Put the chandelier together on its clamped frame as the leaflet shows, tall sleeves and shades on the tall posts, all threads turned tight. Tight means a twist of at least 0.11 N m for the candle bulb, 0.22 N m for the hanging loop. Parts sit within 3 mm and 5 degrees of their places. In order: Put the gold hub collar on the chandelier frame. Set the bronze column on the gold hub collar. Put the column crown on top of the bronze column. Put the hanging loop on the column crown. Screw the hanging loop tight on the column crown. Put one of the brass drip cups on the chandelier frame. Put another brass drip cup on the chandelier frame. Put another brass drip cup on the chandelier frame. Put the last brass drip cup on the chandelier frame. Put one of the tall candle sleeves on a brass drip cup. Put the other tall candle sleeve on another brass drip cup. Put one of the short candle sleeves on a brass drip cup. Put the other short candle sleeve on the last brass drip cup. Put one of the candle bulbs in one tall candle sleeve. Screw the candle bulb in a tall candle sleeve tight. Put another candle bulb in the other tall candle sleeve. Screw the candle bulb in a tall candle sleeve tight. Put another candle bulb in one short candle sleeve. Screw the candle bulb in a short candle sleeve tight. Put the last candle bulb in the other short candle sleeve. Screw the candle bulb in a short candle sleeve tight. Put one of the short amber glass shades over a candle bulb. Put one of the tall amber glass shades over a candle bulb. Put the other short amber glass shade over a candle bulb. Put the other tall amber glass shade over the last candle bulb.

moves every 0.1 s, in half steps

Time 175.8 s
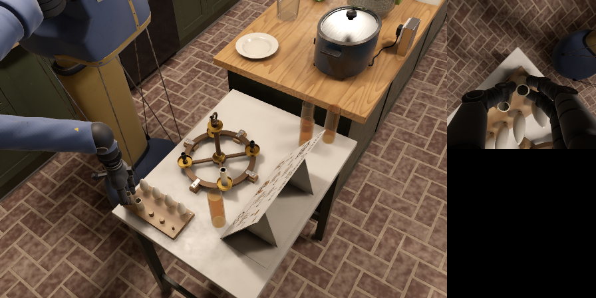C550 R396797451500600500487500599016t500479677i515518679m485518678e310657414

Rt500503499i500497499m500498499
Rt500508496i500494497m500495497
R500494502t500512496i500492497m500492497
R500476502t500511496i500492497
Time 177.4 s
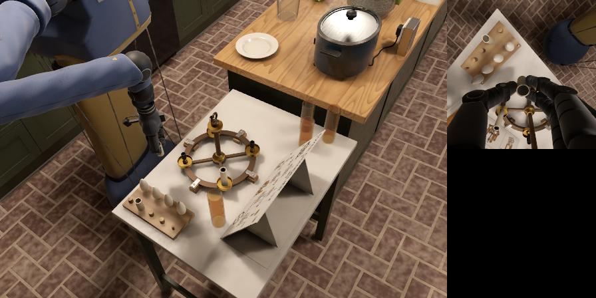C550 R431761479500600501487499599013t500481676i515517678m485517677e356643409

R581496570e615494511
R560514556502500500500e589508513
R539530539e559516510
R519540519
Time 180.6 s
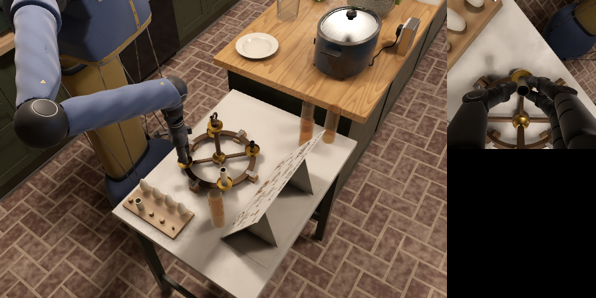C550 R445793491500600502487498599013t500481676i515517678m485517677e385661414

hold
R498498502t500505499i500496499m500496499
R498496502t500499500i500499500m500499500
R498494502t500499500i500502500m500502500
R498490502t500498500i500503500m500503500
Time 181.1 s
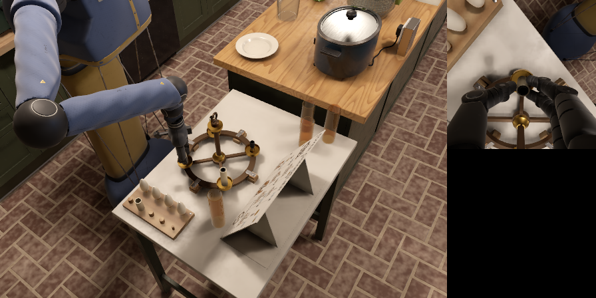C550 R445793491500600502487498599016t500479676i515518678m485518678e385660414

R498472502t500497500i500504500m500504500
R498452504
R498436502500498500500e483462493
R494432494500496500500t500499500i500503500m500501500e473456490
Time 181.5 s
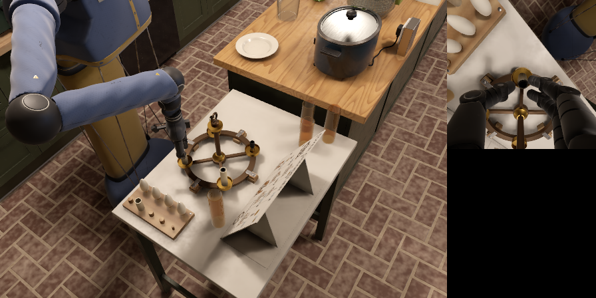C550 R444783491500600502486498599023t500476676i515522678m485522678e383656413

R472440468500488500500t500499500m500502500
R449452438498482500500t500498500
R431470415498476500500
R423482408498472502500e352490485
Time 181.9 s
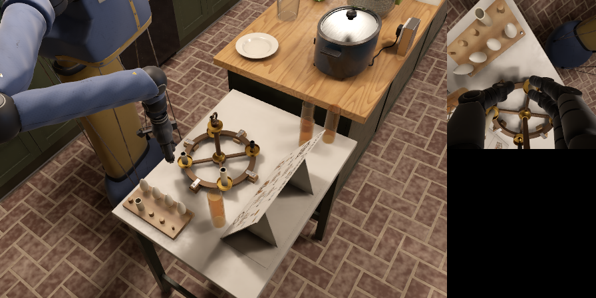C550 R434775477500600501472499596027t500475676i515524678m485524678e363650410

R421492404498470502500e349492493
R423500404498470500500e352502501
R423510406498470500500e356514509
R425514409498472500500e367514514
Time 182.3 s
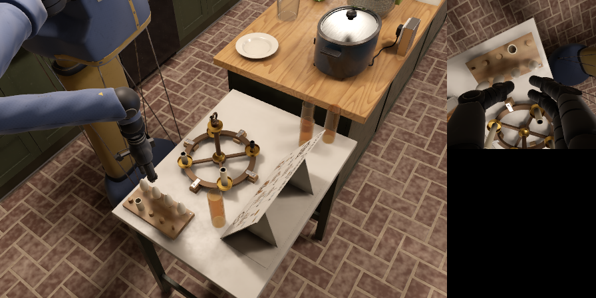C550 R417776456500600501451499587027t500474676i515524678m485524678e332649410

R432526419498476500500e387516519
R447532434498480500500
R467538458498486500500
R482536479498492500500
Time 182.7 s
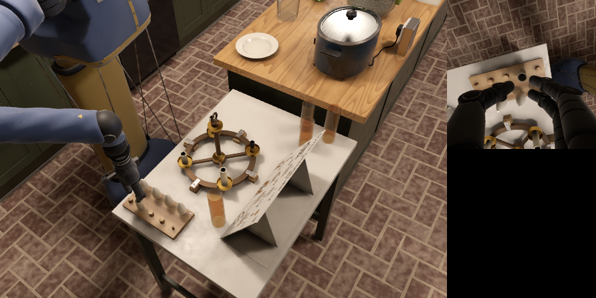C550 R407783443500600501441499580027t500474676i515524678m485524678e315653413

R494526494
R498516502
R500504504498500498500
hold
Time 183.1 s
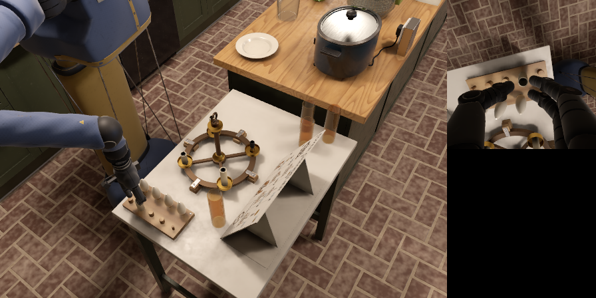C550 R407787443500600500440500580027t500474676i515524678m485524678e315654413

hold
R498498504
hold
hold
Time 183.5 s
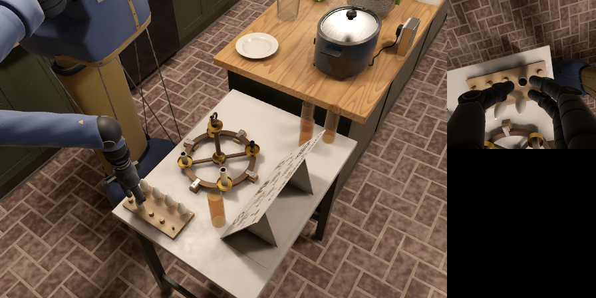C550 R407787443500600500440500580027t500474676i515524678m485524678e314654413

R500516504
R500534504498500502500
R500542502
R500536502
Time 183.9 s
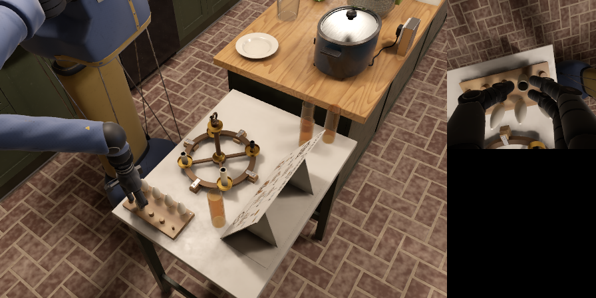C550 R407794443499600500440500580027t500474676i515524678m485524678e318655412

R498526502
R498512504
hold
R500498502
